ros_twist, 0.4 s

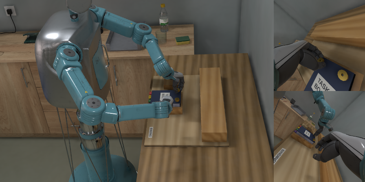R 474 -234 1001, 7 34 -94, 19 92 35, 21, tips 15 29 125, 24 64 126, 6 65 125. L 510 39 934, 1 0 -100, -48 -88 0, 17, tips 16 -31 125, 24 -62 125, 7 -65 125. Base. Camera 599 -1634 2138, -15 80 -58, 99 11 -10

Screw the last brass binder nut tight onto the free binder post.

right_twist: {linear: {x: 0.000, y: 0.000, z: 0.000}, angular: {x: 0.00, y: 0.00, z: 0.00}}
right_gripper: {position: 0.021}
right_thumb: {thumb_x: 0.000, thumb_y: 0.000, thumb_z: 0.000}
right_index: {index_x: 0.000, index_y: 0.000, index_z: 0.000}
right_middle: {middle_x: 0.000, middle_y: 0.000, middle_z: 0.000}
left_twist: {linear: {x: 0.000, y: -0.002, z: -0.001}, angular: {x: 0.00, y: 0.00, z: -2.07}}
left_gripper: {position: 0.001}
left_thumb: {thumb_x: 0.004, thumb_y: -0.030, thumb_z: -0.010}
left_index: {index_x: -0.003, index_y: 0.018, index_z: -0.005}
left_middle: {middle_x: -0.002, middle_y: 0.012, middle_z: -0.005}
cmd_vel: {linear: {x: 0.000, y: 0.000}, angular: {z: 0.000}}
